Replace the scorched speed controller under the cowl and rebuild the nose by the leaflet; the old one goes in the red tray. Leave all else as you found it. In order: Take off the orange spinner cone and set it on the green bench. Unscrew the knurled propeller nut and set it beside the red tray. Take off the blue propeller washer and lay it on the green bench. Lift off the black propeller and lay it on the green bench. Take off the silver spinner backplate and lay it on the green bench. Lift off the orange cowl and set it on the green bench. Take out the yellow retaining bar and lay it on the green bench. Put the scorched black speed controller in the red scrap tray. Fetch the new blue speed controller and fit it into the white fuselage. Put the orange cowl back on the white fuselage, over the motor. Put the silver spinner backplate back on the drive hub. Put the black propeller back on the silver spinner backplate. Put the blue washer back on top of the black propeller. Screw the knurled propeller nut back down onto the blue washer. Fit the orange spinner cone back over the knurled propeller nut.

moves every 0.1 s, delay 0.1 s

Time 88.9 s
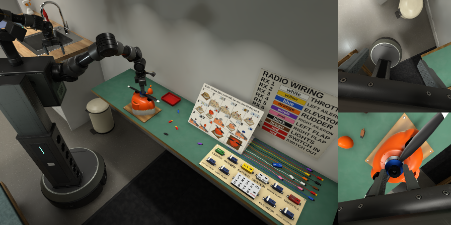C544 R453742551500600500515500401036e418635512 L279713632500600500600500509110e235621583

R499500500500559500500
R499500500500559500500
R500500500500559500500
R500500500500559500500
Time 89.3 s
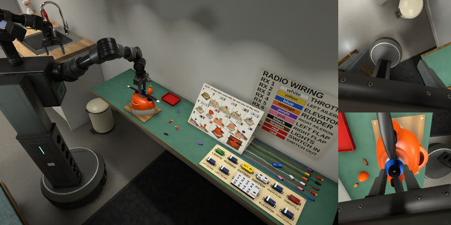C544 R452742551500600500434500425036e419639508 L279713632500600500600500509110e235621583

R500500500500558500500
R500499500500559500500
R500499500499560500500
R499500500499560500500
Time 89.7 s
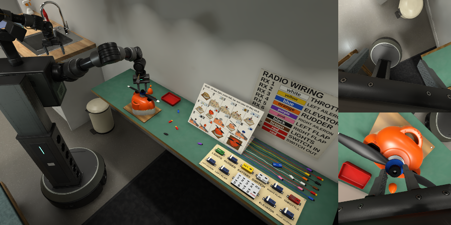C544 R453742551500600500400500500036e421643505 L279713632500600500600500509110e235621583

R499500500500559500500
R500500500500558500500
R500499499500552500500
R500499500500544500464
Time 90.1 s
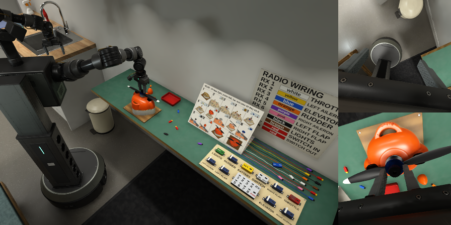C544 R452742551500600500434500575036e422647503 L279713632500600500600500509110e235621583

R500500500500527500500
R499500500500510500500
hold
hold
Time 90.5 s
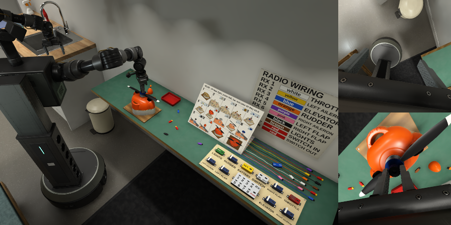C544 R452742551500600500462500593024e423649502 L279713632500600500600500509110e235621583

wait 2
R500504500
R501507500500498500500
R501510500500491500500
R502512501500481501500
